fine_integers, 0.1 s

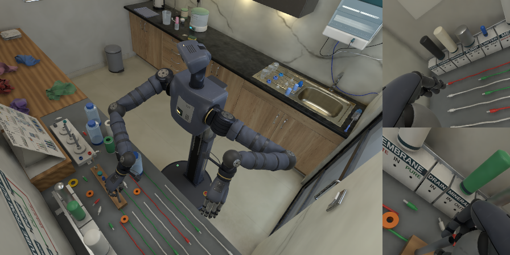R 600 35 983, 0 0 -100, 100 2 0, 8, tips 15 30 124, 15 63 126, 6 43 74, -10 40 66, -22 39 60. L 360 430 1211, 0 0 -100, -94 -34 0, 96, tips 15 12 123, 21 -106 124, 4 -106 125, -13 -107 122, -28 -104 102. Base. Camera 743 583 2079, -52 -43 -74, -72 69 11
60012,3512,98341,-21955,-22401,17,773,1493,3033,12432,1522,6269,12566,649,4344,7404,-1008,4048,6559,-2154,3866,5998,36035,42963,121077,25697,-18037,24,9600,1508,1201,12308,2107,-10569,12422,399,-10622,12529,-1252,-10686,12156,-2812,-10440,10220,0,0,0

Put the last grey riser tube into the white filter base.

60016,3509,98354,-21954,-22400,11,151,1493,3433,12432,1625,5661,12567,635,4319,7356,-1012,4054,6563,-2130,3861,6002,36034,42943,121089,25699,-18040,25,9600,1507,1197,12309,2109,-10565,12424,399,-10619,12530,-1253,-10690,12154,-2814,-10437,10222,6,0,-3
